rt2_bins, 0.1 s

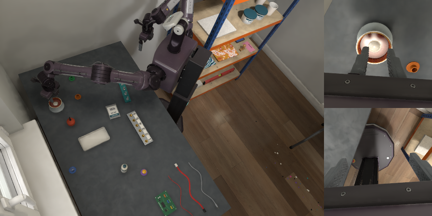R 286 -112 186, 0 0 -100, 0 -100 0, 110. L 543 518 93, 0 0 -100, 10 -99 0, 32. Base. Camera -180 996 1489, 9 -49 -87, -87 -47 18

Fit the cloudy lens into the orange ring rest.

0 128 128 128 128 128 128 0 127 130 121 128 128 128 182 128 128 128
